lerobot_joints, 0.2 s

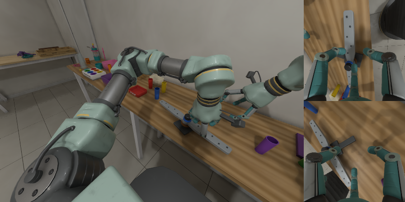R joints 90 17 -64 79 -124 104 -70, 597 19 1011, 18 47 -87, 19 -88 -44, 76, tips 0 -46 147, 40 23 147, -40 23 147. L joints 108 30 -86 123 -120 107 -103, 433 76 986, 27 -10 -96, -92 -31 -23, 50, tips 0 33 147, 29 -17 147, -29 -17 147. Torso joints 264. Base. Camera 95 58 1313, 61 51 -60, 64 -77 0
{"right_j1.pos": 89.8, "right_j2.pos": 17.0, "right_j3.pos": -63.6, "right_j4.pos": 78.9, "right_j5.pos": -124.1, "right_j6.pos": 103.6, "right_j7.pos": -69.7, "right_grip.pos": 53, "right_thumb_x.pos": 0.0, "right_thumb_y.pos": -46.2, "right_thumb_z.pos": 146.6, "right_index_x.pos": 39.7, "right_index_y.pos": 22.8, "right_index_z.pos": 146.7, "right_middle_x.pos": -39.7, "right_middle_y.pos": 22.8, "right_middle_z.pos": 146.7, "left_j1.pos": 107.9, "left_j2.pos": 30.5, "left_j3.pos": -85.7, "left_j4.pos": 123.5, "left_j5.pos": -120.1, "left_j6.pos": 106.5, "left_j7.pos": -102.8, "left_grip.pos": 35, "left_thumb_x.pos": 0.0, "left_thumb_y.pos": 33.3, "left_thumb_z.pos": 146.6, "left_index_x.pos": 28.6, "left_index_y.pos": -16.5, "left_index_z.pos": 146.6, "left_middle_x.pos": -28.5, "left_middle_y.pos": -16.6, "left_middle_z.pos": 146.7, "t1.pos": 263.6, "forward.pos": 0.0, "left.pos": 0.0, "turn_left.pos": 0.0}

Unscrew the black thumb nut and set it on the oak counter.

{"right_j1.pos": 89.8, "right_j2.pos": 17.3, "right_j3.pos": -63.4, "right_j4.pos": 79.4, "right_j5.pos": -124.0, "right_j6.pos": 103.6, "right_j7.pos": -69.6, "right_grip.pos": 53, "right_thumb_x.pos": 0.0, "right_thumb_y.pos": -46.7, "right_thumb_z.pos": 146.4, "right_index_x.pos": 39.6, "right_index_y.pos": 22.9, "right_index_z.pos": 146.8, "right_middle_x.pos": -39.5, "right_middle_y.pos": 22.9, "right_middle_z.pos": 146.8, "left_j1.pos": 108.1, "left_j2.pos": 30.2, "left_j3.pos": -85.6, "left_j4.pos": 123.6, "left_j5.pos": -120.1, "left_j6.pos": 106.7, "left_j7.pos": -102.5, "left_grip.pos": 35, "left_thumb_x.pos": 0.0, "left_thumb_y.pos": 33.4, "left_thumb_z.pos": 146.7, "left_index_x.pos": 28.9, "left_index_y.pos": -16.7, "left_index_z.pos": 146.7, "left_middle_x.pos": -28.9, "left_middle_y.pos": -16.7, "left_middle_z.pos": 146.7, "t1.pos": 263.6, "forward.pos": 27.5, "left.pos": 38.7, "turn_left.pos": 0.2}
